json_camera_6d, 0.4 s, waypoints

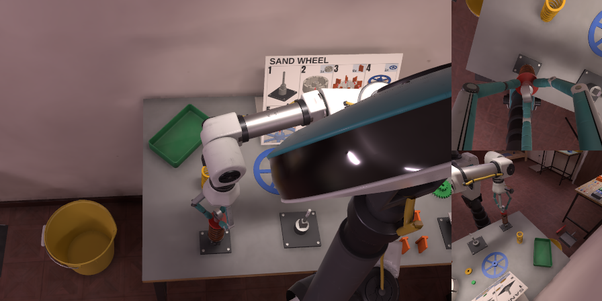R -20 170 1308, -6 50 86, 100 7 3, 26, tips 0 -20 199, 17 10 200, -17 10 199. Base. Camera 1415, 6 -50 -87
{"arm": {"position": [-0.020, 0.170, 1.308], "rotation": [0.040, -0.863, 0.503, 0.997, 0.065, 0.033], "gripper": 0.026, "thumb": [0.000, -0.020, 0.199], "index": [0.017, 0.010, 0.200], "middle": [-0.017, 0.010, 0.199]}, "base": [0.000, 0.000, 0.000]}

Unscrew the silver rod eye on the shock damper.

{"arm": {"position": [-0.019, 0.170, 1.308], "rotation": [0.884, -0.377, 0.278, 0.465, 0.779, -0.421], "gripper": 0.026, "thumb": [0.000, -0.019, 0.199], "index": [0.017, 0.010, 0.200], "middle": [-0.016, 0.010, 0.199]}, "base": [0.000, 0.000, 0.000]}
